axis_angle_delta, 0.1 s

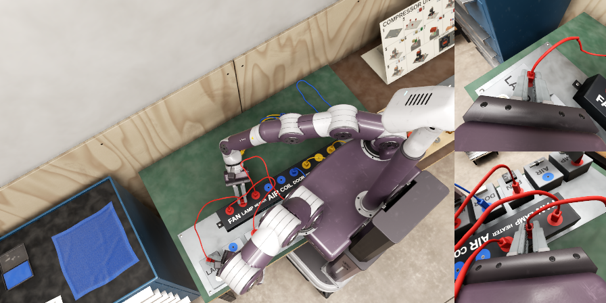R 285 274 67, -67 39 -64, 50 87 0, 15. L 184 513 62, 69 39 -61, 50 -87 0, 15. Base. Camera -118 465 1554, 37 -17 -91, -64 -76 -12

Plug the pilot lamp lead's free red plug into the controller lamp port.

right position: 0.0 0.1 0.1; rotation: 0.95 0.05 -0.31 0.6; gripper: 0.0
left position: 0.0 -0.1 0.0; rotation: -0.80 0.24 -0.55 0.5; gripper: 0.0
base: 0.0 0.0 0.0
